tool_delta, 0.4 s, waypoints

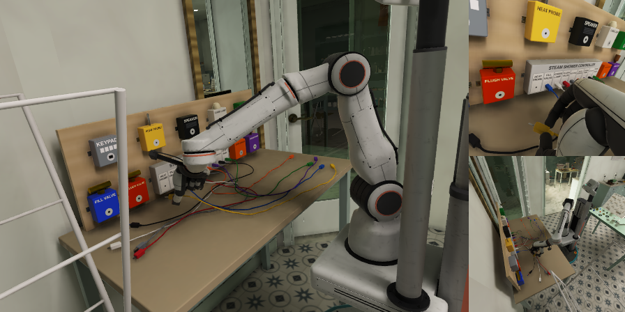R -237 411 900, -41 90 13, 0 -15 99, 1, tips 25 51 154, 26 82 156, 9 64 89, -14 61 80, -31 59 72. Base. Camera 485, -3 30 95, 99 10 0

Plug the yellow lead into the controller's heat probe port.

R495576519470490543499t502511495i502489494m500500500r500500500l501500500
